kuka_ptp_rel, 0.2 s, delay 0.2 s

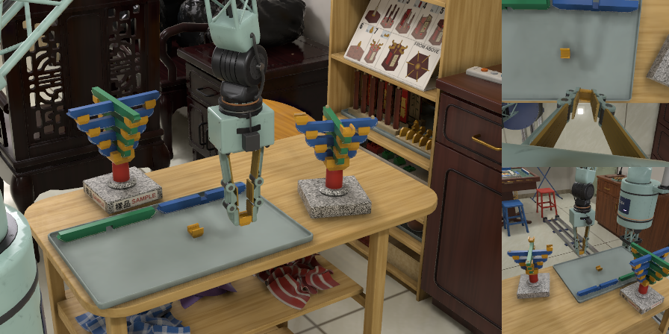R joints -25 55 113 0 11 -58, 669 292 103, 1 1 -100, 99 -12 1, 27. Torso joints 228. Base. Camera -79 -1015 923, 46 78 -43, 86 -51 -1

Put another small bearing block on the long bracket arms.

PTP_REL {A1 0.23, A2 -3.67, A3 -0.42, A4 0.36, A5 3.79, A6 0.62}
GRIP(0.5)
